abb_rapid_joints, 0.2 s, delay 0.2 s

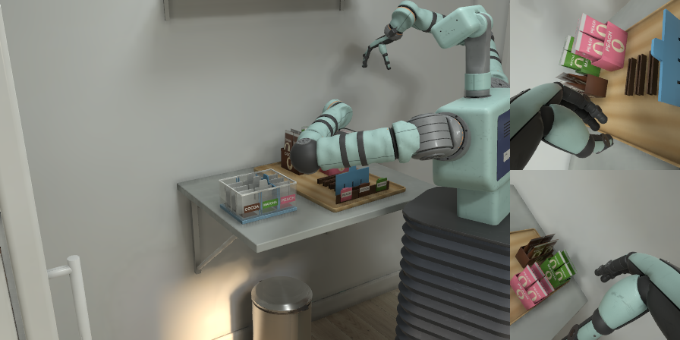R joints 122 85 -80 106 -118 102 -159, 479 -264 416, 0 0 -100, 100 -7 0, 81, tips 13 -10 103, 18 89 104, 3 90 105. L joints 71 45 -56 114 73 -85 47, 504 44 156, 28 15 -95, -59 80 -5, 13, tips 13 -26 104, 20 -52 105, 6 -52 106. Torso joints 261. Base. Camera -437 1459 701, 62 -71 -33, -76 -65 -2
T_ROB_R: MoveAbsJ [122.4,85.1,-80.0,106.1,-117.9,102.1,-159.5], vmax, fine, tool0;
T_ROB_R: g_MoveTo 80.6;
T_ROB_R: Set_thumb [12.6,-10.3,103.3];
T_ROB_R: Set_index [17.8,89.0,104.3];
T_ROB_R: Set_middle [3.4,89.6,105.3];
T_ROB_L: MoveAbsJ [71.0,45.4,-56.0,114.2,73.2,-84.7,46.6], vmax, fine, tool0;
T_ROB_L: g_MoveTo 13.1;
T_ROB_L: Set_thumb [12.6,-26.5,104.4];
T_ROB_L: Set_index [20.3,-51.9,105.4];
T_ROB_L: Set_middle [5.7,-52.5,105.5];
Set_torso [261.4];
Set_base [0.0,0.0,0.0];

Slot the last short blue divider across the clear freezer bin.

T_ROB_R: MoveAbsJ [122.2,85.1,-80.0,106.3,-117.9,101.8,-159.2], vmax, fine, tool0;
T_ROB_L: MoveAbsJ [82.0,25.0,-66.8,110.0,78.2,-120.0,100.7], vmax, fine, tool0;
T_ROB_L: Set_thumb [12.6,-26.6,104.4];
T_ROB_L: Set_middle [5.7,-52.8,104.8];
Set_torso [262.6];
